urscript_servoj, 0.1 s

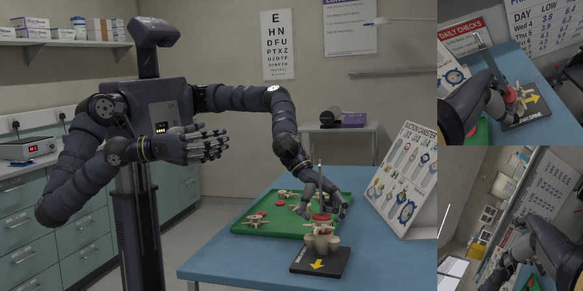R joints 16 41 2 115 -105 33 -101, 578 -237 353, 36 92 17, 93 -35 -9, 96, tips 15 -12 123, 21 106 124, 4 106 125, -13 107 122, -28 104 102. L joints 90 6 -112 61 58 -47 106, 726 -24 101, 15 -37 -92, -93 -38 0, 37, tips 15 -12 111, 15 -83 113, 6 -44 71, -10 -42 62, -22 -40 55. Torso joints 741. Camera 1306 -936 492, -70 69 -17, 71 70 -7
servoj([0.2760, 0.7075, 0.0421, 2.0088, -1.8339, 0.5811, -1.7588]) # right
rq_move(0) # right
set_thumb([0.015, -0.012, 0.123]) # right
set_index([0.021, 0.106, 0.124]) # right
set_middle([0.004, 0.106, 0.125]) # right
set_ring([-0.013, 0.107, 0.122]) # right
set_little([-0.028, 0.104, 0.102]) # right
servoj([1.5670, 0.1115, -1.9559, 1.0623, 1.0128, -0.8189, 1.8551]) # left
rq_move(158) # left
set_thumb([0.015, -0.012, 0.111]) # left
set_index([0.015, -0.083, 0.113]) # left
set_middle([0.006, -0.044, 0.071]) # left
set_ring([-0.010, -0.042, 0.062]) # left
set_little([-0.022, -0.040, 0.055]) # left
set_torso([0.741])

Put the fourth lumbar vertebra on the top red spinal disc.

servoj([1.5765, 0.1187, -1.9506, 1.0748, 1.0171, -0.8268, 1.8523]) # left
rq_move(163) # left
set_thumb([0.015, -0.013, 0.111]) # left
set_index([0.015, -0.082, 0.113]) # left
set_middle([0.006, -0.044, 0.073]) # left
set_ring([-0.010, -0.042, 0.063]) # left
set_little([-0.021, -0.038, 0.057]) # left
